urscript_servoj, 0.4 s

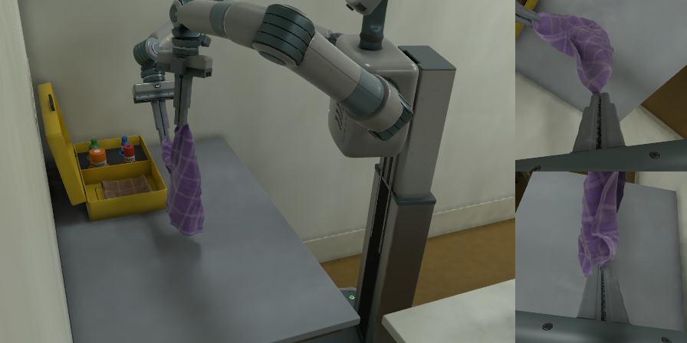R joints 106 24 -110 86 -44 57 -60, 632 16 307, -15 55 -82, 96 27 0, 2. L joints 132 28 -116 101 -65 88 127, 584 179 442, 9 18 -98, -90 44 0, 2. Torso joints 764. Base. Camera 572 1495 1045, -12 -86 -49, -99 12 4
servoj([1.8551, 0.4266, -1.9196, 1.5019, -0.7648, 0.9982, -1.0515]) # right
rq_move(251) # right
servoj([2.3017, 0.4894, -2.0161, 1.7667, -1.1307, 1.5377, 2.2097]) # left
rq_move(250) # left
set_torso([0.764])
set_base([0.000, 0.000, 0.0000])

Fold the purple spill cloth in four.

servoj([2.0325, 0.2902, -2.0329, 1.4914, -0.8505, 1.1018, -0.8899]) # right
rq_move(249) # right
servoj([2.2693, 0.6126, -2.0597, 1.8261, -1.1260, 1.4680, 2.3491]) # left
rq_move(249) # left
set_base([0.000, 0.000, 0.0001])
